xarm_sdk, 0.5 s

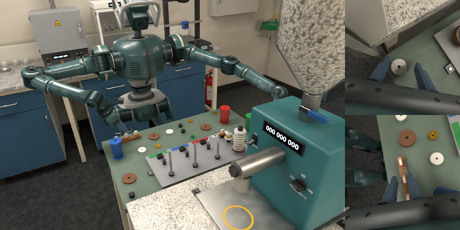R 310 -204 81, -1 50 -86, 100 1 0, 23. L 661 405 35, 36 -35 -87, -70 -71 0, 56. Base. Camera 1327 -368 709, -80 33 -50, 41 91 -5
right.set_servo_cartesian([309.5, -203.5, 80.7, -179.7, -30.2, 90.2])
right.set_gripper_position(175)
left.set_servo_cartesian([661.4, 404.6, 35.2, -180.0, -29.9, -44.5])
left.set_gripper_position(431)
base.move(0.0, 0.0, 0.0)

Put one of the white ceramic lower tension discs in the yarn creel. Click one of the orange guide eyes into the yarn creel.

right.set_servo_cartesian([310.7, -201.3, 50.9, -179.7, -30.2, 90.2])
left.set_servo_cartesian([663.7, 409.6, 19.5, -179.9, -29.9, -44.6])
base.move(-0.1, 0.0, 0.0)
